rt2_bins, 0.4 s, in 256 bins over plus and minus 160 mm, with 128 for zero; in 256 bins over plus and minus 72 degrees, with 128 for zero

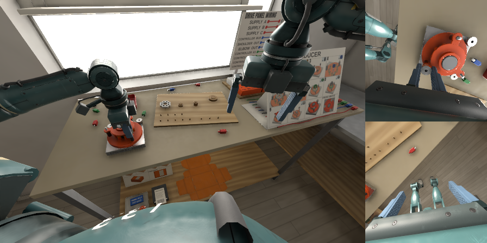R 408 -86 219, 0 0 -100, 0 -100 0, 110. L 368 288 82, 1 0 -100, 84 53 1, 24. Base. Camera 109 22 427, 71 19 -68, 26 -97 0

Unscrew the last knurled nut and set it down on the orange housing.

0 128 128 128 128 128 128 0 128 128 128 127 128 212 212 128 128 128
